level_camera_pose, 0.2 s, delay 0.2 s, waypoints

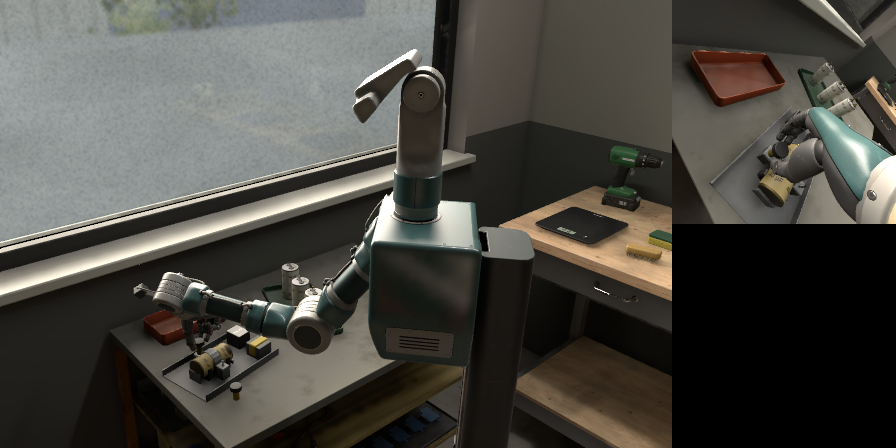R -327 905 1371, 0 100 1, 34 -1 94, 30, tips 15 24 125, 24 68 126, 6 69 126, -10 40 66, -21 40 59. Base. Camera 1800, 0 39 92, 100 -1 0
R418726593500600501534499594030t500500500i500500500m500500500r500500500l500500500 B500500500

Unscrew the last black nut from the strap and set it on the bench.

R418726593500600501498499600006t501516497i499489498m500491498r500500498l500500499
